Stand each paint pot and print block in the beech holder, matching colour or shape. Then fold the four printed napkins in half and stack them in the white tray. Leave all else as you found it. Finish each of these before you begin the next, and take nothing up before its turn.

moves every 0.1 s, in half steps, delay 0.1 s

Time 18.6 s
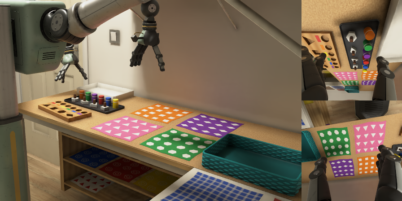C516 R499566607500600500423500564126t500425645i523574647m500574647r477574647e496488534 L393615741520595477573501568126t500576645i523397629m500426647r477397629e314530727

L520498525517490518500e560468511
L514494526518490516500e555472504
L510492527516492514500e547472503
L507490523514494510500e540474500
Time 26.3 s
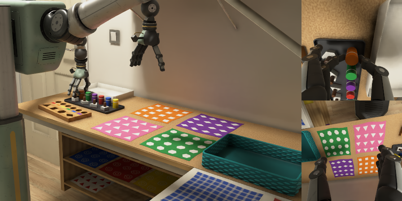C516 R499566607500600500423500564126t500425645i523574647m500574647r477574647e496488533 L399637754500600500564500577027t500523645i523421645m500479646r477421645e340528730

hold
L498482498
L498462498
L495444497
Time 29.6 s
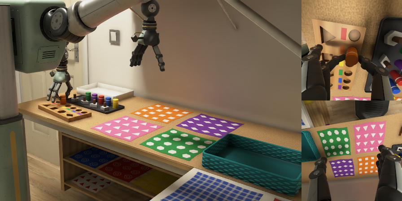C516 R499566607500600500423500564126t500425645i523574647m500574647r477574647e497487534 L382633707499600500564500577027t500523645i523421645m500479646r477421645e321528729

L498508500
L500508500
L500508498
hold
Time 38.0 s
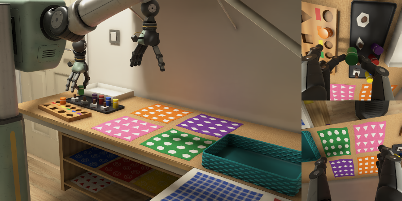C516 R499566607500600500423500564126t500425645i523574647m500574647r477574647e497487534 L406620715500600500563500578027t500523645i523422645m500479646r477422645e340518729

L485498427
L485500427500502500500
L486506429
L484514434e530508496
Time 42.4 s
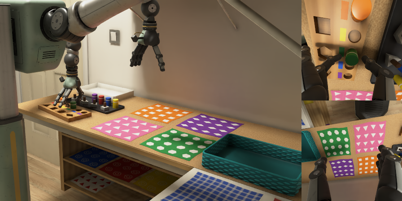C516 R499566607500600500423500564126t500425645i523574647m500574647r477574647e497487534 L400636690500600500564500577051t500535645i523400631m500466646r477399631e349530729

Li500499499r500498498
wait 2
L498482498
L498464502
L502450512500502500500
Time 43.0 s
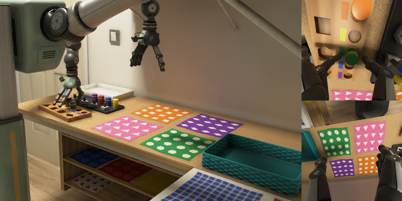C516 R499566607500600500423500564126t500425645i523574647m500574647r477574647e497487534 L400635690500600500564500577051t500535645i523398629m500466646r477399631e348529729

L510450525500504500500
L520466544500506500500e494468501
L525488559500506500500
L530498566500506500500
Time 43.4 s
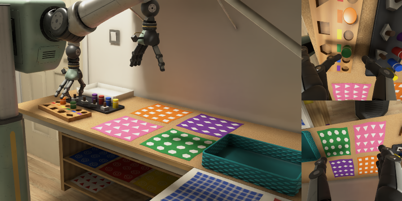C516 R499566607500600500423500564126t500425645i523574647m500574647r477574647e497487534 L403625696500600500566500575051t500535645i523398629m500466646r477399631e346523729

L530500568500506500500
L530500566500508500500
L530498564500508500500
L530498564500508500500
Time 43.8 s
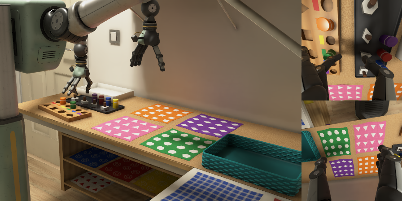C516 R499566607500600500423500564126t500425645i523574647m500574647r477574647e497487534 L410625711500600500570500572051t500535645i523398629m500466646r477399631e347522729

L530498566502506500500
L530500566502506500500e526494496
L530502564500508498500e529494494
L529508560500508498500
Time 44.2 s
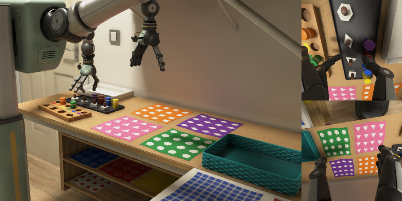C516 R499566607500600500423500564126t500425645i523574647m500574647r477574647e497487534 L416625725499600500573501568051t500535645i523398629m500466646r477399631e351521728

L524520553502506500500
L515536532
L504548512
L496544503
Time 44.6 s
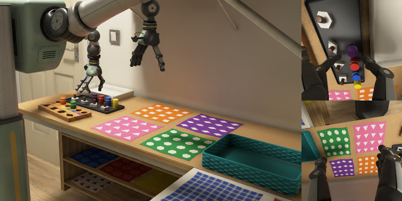C516 R499566607500600500423500564126t500425645i523574647m500574647r477574647e497487533 L422630737500600500576500564051t500535645i523398629m500466646r477399631e357523727

L498530498
L497512496
L498502498
hold
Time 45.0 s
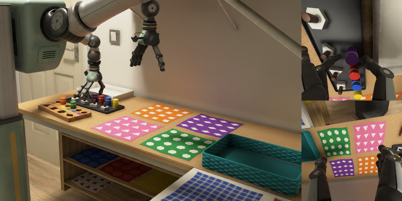C516 R499566607500600500423500564126t500425645i523574647m500574647r477574647e497487533 L422637737500600500576500564051t500535645i523398629m500466646r477399631e359527726

hold
Lt500497500m500503500r500498498
Lt500495500m500505500
hold
Lt500495500m500505500
L496498501t500495500m500505500
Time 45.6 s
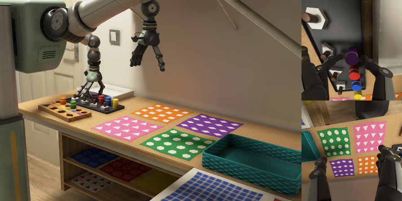C516 R499566607500600500423500564126t500425645i523574647m500574647r477574647e497487533 L422637737500600500576500565044t500532645i523398629m500470647r477400631e359527726

Lt500495500m500505500
Lt500495500m500505500
Lt500495500m500505500
Lt500495500m500505500
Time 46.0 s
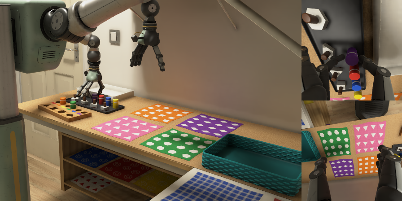C516 R499566607500600500423500564126t500425645i523574647m500574647r477574647e497487533 L422637737500600500576500565034t500527645i523398629m500476647r477400631e358527727

Lt500495500m500505500
Lt500498500m500503499
Lt500496498i500503503m500508497r500500499
Lt500493497i500506505m500513495r500503503
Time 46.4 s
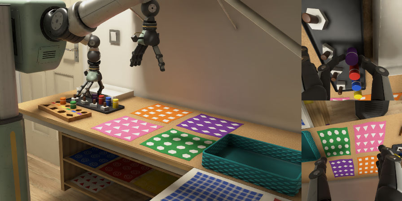C516 R499566607500600500423500564126t500425645i523574647m500574647r477574647e497487533 L422637737500600500576500565029t500524645i523398629m500478647r477400632e358527727

Lt500492497i500506505r500506505
Lt500491497i500506505m500513496r500506504
Li500506505r500506504
Lt500492498i500507505r500505503
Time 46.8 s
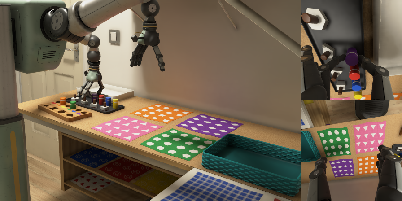C516 R499566607500600500423500564126t500425645i523574647m500574647r477574647e497487533 L422637737500600500576500565027t500523644i523404635m500479646r477407637e358527727

Li500506504r500507504
hold
Li500505503r500507504
Li500505503r500506503
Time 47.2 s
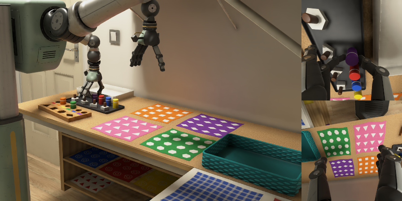C516 R499566607500600500423500564126t500425645i523574647m500574647r477574647e497487533 L422637737500600500576500565027t500524645i523411640m500479646r477414641e358527727

hold
Li500504502r500504502
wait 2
Li500503501r500502501
hold
Li500503501
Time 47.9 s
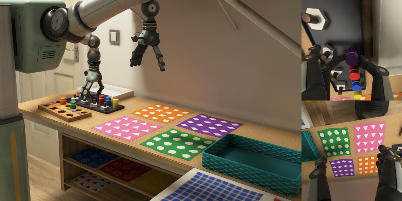C516 R499566607500600500423500564126t500425645i523574647m500574647r477574647e497487533 L422637737500600500576500565027t500524645i523420644m500479646r477422645e358527727

Li500503501
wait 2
L498482498
L498462498
L498442498
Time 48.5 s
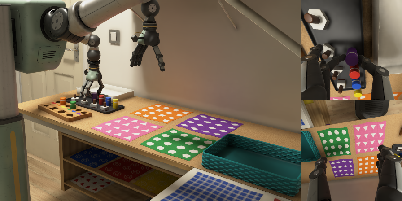C516 R499566607500600500423500564126t500425645i523574647m500574647r477574647e497487533 L422635737500600500576500565027t500524645i523422645m500479646r477422645e358527727

L495434495
L495438477500498500500
L496454456500496500500
L495476440498496500500
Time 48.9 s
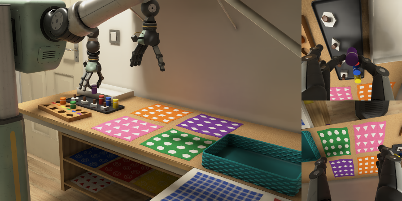C516 R499566607500600500423500564126t500425645i523574647m500574647r477574647e497487533 L421622733500600501576500565027t500524645i523422645m500479646r477422645e355520727

L496492430498494500500
L496500428500494500500e512498496
L496498428500494500500
L493496426500494500500
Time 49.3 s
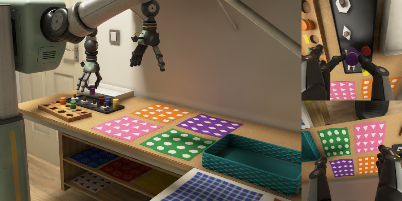C516 R499566607500600500423500564126t500425645i523574647m500574647r477574647e497488533 L421620718500600500573500569027t500524645i523422645m500479646r477422645e355518727

L493498424500494500500
L495500426498494500500
L496500428498494500500
L496498428500496500500e529500492
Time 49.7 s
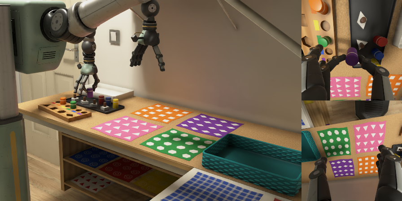C516 R499566607500600500423500564126t500425645i523574647m500574647r477574647e497488533 L421620702500600500569500572027t500524645i523422645m500479646r477422645e358519727

L495498426500496500500e538484486
L493500426500494500500e542486484
L493500426500494500500e538496486
L494506430498494500500
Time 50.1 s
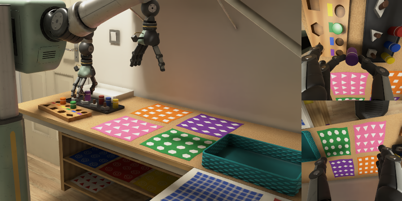C516 R500566607500600500423500564126t500425645i523574647m500574647r477574647e497487534 L420620686500600501566500575027t500524645i523422645m500479646r477422645e365517724

L493514434498494500500
L489530455
L488544473
L490540487
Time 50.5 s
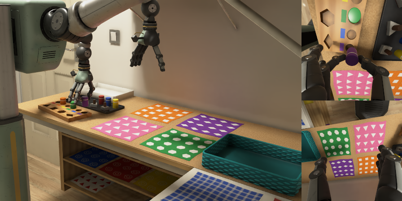C516 R500566607500600500423500564126t500425645i523574647m500574647r477574647e497487534 L419625674500600500564500577027t500524645i523422645m500479646r477422645e373521721

L493526493
L493512495
hold
hold
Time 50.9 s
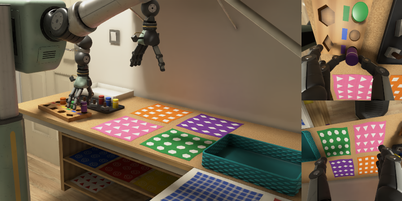C516 R499566607500600500423500564126t500425645i523574647m500574647r477574647e497487534 L418631672500600500564500577027t500524645i523422645m500479646r477422645e374526720

hold
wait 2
L498500502
hold
hold
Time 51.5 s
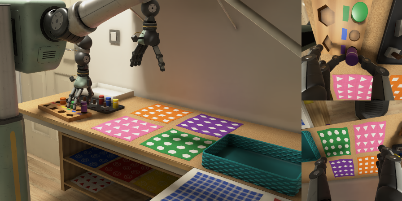C516 R499566607500600500423500564126t500425645i523574647m500574647r477574647e497487534 L418631673500600500564500577027t500524645i523422645m500479646r477422645e374526721

hold
L498500500
L498504502
L498506502
L498508500
L498510498
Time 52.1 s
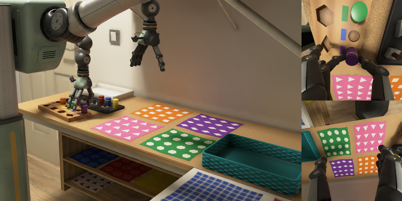C516 R500566607500600500423500564126t500425645i523574647m500574647r477574647e497487534 L418632673500600500564500577027t500524645i523422645m500479646r477422645e374527721

L498510498
L498508500
L496512501
L496512503
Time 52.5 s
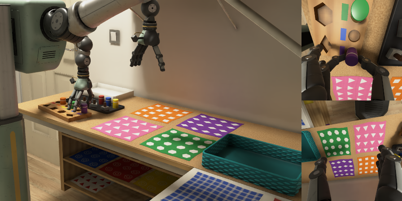C516 R499566606500600500423500564126t500425645i523574647m500574647r477574647e497487534 L418633673500600500564500577027t500523644i523422645m500479646r477422645e374528720

L497512505
L497512505
hold
hold
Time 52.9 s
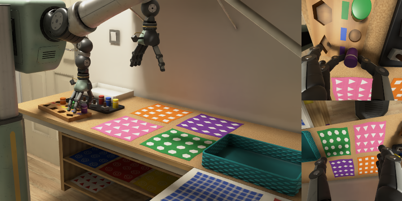C516 R499566606500600500423500564126t500425645i523574647m500574647r477574647e497487534 L418635672500600499564501577027t500522644i523422645m500478646r477422645e375530720

hold
Lt500497499m500507498
Lt500499500m500501500
Lt500501500m500499500
hold
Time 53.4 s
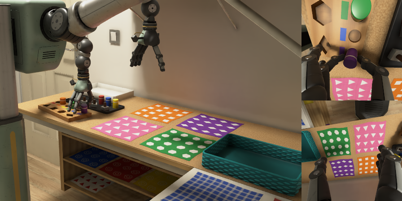C516 R500566607500600500423500564126t500425645i523574647m500574647r477574647e497487534 L418636672500600500564500577029t500522644i523422645m500476647r477422645e375530720

Lt500502500
L498500500t500502500m500500499
Lt500506500i500498499m500496500r500498499
Lt500509500i500488494m500492500r500487493
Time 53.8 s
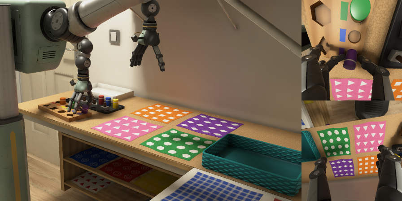C516 R499566607500600500423500564126t500425645i523574647m500574647r477574647e497487534 L418636673500600500564500577031t500524644i523422645m500475646r477422645e374530720

Lt500510501i500483491m500492501r500486492
Li500486492r500486492
Li500488491m500497500r500487491
Li500491493r500490492
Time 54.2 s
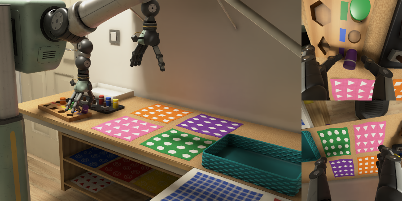C516 R500566607500600500423500564126t500425645i523574647m500574647r477574647e497487534 L418636673500600500564500577048t500533645i523406636m500467647r477406637e374530720

Li500493494r500493494
Lt500501500
Li500499499
hold
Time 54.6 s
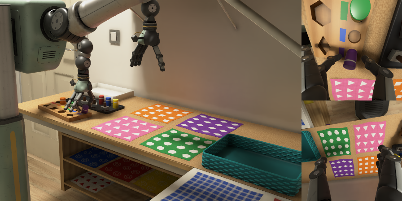C516 R500566607500600500423500564126t500425645i523574647m500574647r477574647e497487534 L418636673500600500564500577050t500535645i523400632m500466647r477398630e375530720

Li500496496
Li500497497
Li500497497
Li500498498
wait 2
L498482498
L498464500
L500450512e491462507
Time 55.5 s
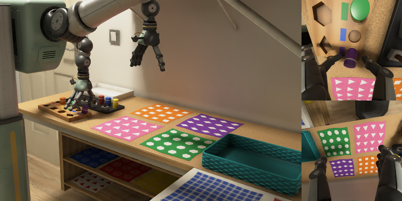C516 R500566607500600500423500564126t500425645i523574647m500574647r477574647e497487534 L418634673500600500564500577051t500535645i523401632m500466646r477398630e374529720

Re501496504 L503448524500496500500e485456508
L509466545500494500500
L515486562500492500500
L518498568500492500500
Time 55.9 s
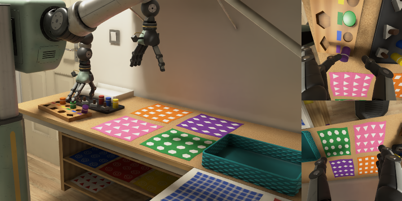C516 R499566606500600500423500564126t500425645i523574647m500574647r477574647e497487534 L420625680500600500562500579051t500535645i523401632m500466646r477398630e371522722

L516500570500492500500
L516498568502492500500
L516498568502492500500
L518498568500492498500
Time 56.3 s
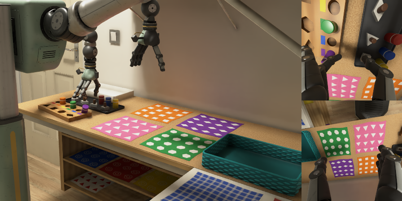C516 R499566607500600500423500564126t500425645i523574647m500574647r477574647e497487534 L424625696499600500557500582051t500535645i523401632m500466646r477398630e366521724

L518500568500492498500
L516500568500492500500
L516500568500492500500e506494497
L518498568502492500500
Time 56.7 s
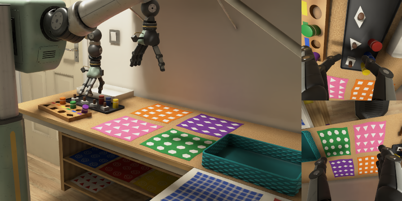C516 R499566607500600500423500564126t500425645i523574647m500574647r477574647e497487533 L428625711500600499551501586051t500535645i523401632m500466646r477398630e364521725

L518498568502492500500
L515510562500492500500
L512524553500494500500
L507538533502496498500
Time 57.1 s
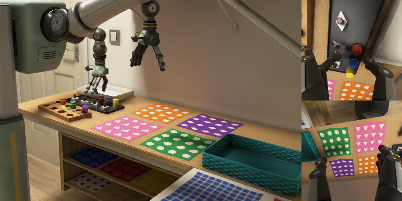C516 R500566607500600500423500564126t500425645i523574647m500574647r477574647e496487533 L432627726499600499546501589051t500535645i523401632m500466646r477398630e366521724

L502546512502498498500
L496542501
L498528498
L498514498
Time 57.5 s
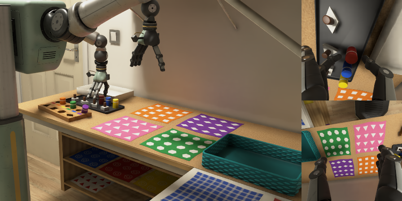C516 R499566607500600500423500564126t500425645i523574647m500574647r477574647e496487533 L433636729500600500545500589051t500535645i523401632m500466646r477398630e369527723

hold
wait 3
L498498498t500496500m500503500
L497498496t500495500m500505500
Lt500495500
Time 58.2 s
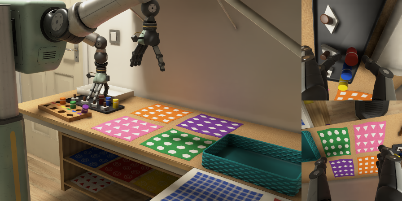C516 R499566607500600500423500564126t500425645i523574647m500574647r477574647e496487533 L433637729500600500545500589050t500535645i523401632m500467647r477398630e369528723

Lt500495500m500505500
Lt500494500m500505500
Lt500494500m500505500
Lt500494500m500505500
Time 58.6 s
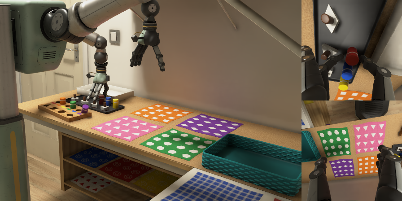C516 R499566607500600500423500564126t500425645i523574647m500574647r477574647e496487533 L433637728500600500545500589038t500529645i523401632m500473647r477398630e369528723

Lt500494500m500505500
Lt500494500m500505500
Lt500498499m500502499
Lt500496498i500498498m500507498r500502501
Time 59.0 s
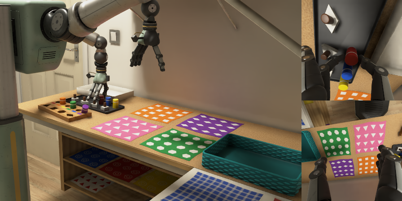C516 R499566607500600500423500564126t500425645i523574647m500574647r477574647e496487533 L433637728500600500545500589029t500523646i523401632m500477647r477398630e369528723

Lt500493497i500501501m500512496r500505504
Lt500492497i500505504m500514495r500506505
Lt500491498i500506505m500514496r500506505
Li500506505r500506505
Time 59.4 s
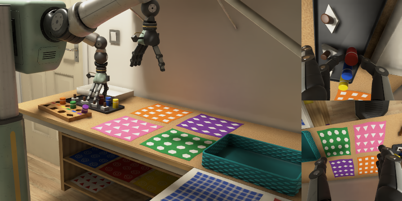C516 R500566607500600500423500564126t500425645i523574647m500574647r477574647e496487533 L433637728500600500545500589027t500522645i523404635m500478646r477403634e369528723

Li500505504r500507505
Lr500507504
Lt500492497i500503502r500507504
L498494500r500507504
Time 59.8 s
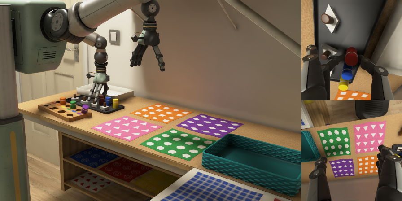C516 R499566607500600500423500564126t500425645i523574647m500574647r477574647e496487533 L433637728500600500545500589027t500522645i523410640m500478646r477411639e369528723

L496480501r500507504
L496462499r500507504
L496440499
L492430499
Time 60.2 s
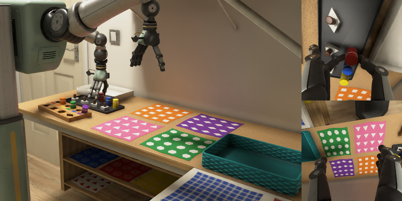C516 R500566607500600500423500564126t500425645i523574647m500574647r477574647e496487533 L433632728500600500545500589027t500522645i523413641m500478646r477419644e368526723

L471440496500502500500e473456508
L446460490500506500500e452468515
L428478488500508500500e440484517
L422492489498508500500
